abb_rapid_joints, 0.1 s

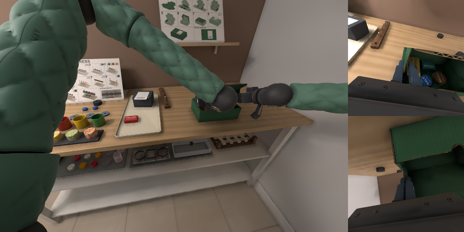R joints 123 59 -122 127 -141 43 76, 782 -212 958, 83 30 -47, -35 94 -2, 2. L joints 129 15 -121 124 59 -90 127, 704 -15 961, 83 29 -47, 32 -95 -2, 15. Torso joints 460. Base. Camera 148 15 1237, 81 17 -57, 20 -98 0
T_ROB_R: MoveAbsJ [123.3,58.5,-122.4,126.8,-140.7,42.5,76.0], vmax, fine, tool0;
T_ROB_R: g_MoveTo 2.0;
T_ROB_L: MoveAbsJ [128.7,15.1,-120.6,124.1,59.0,-90.0,127.5], vmax, fine, tool0;
T_ROB_L: g_MoveTo 15.0;
Set_torso [459.6];
Set_base [0.0,0.0,0.0];

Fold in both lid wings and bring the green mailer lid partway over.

T_ROB_R: MoveAbsJ [123.1,58.5,-122.3,126.9,-141.0,42.7,76.3], vmax, fine, tool0;
T_ROB_R: g_MoveTo 2.5;
T_ROB_L: MoveAbsJ [131.5,17.9,-119.9,126.9,60.2,-85.2,124.8], vmax, fine, tool0;
Set_base [0.0,0.2,0.1];
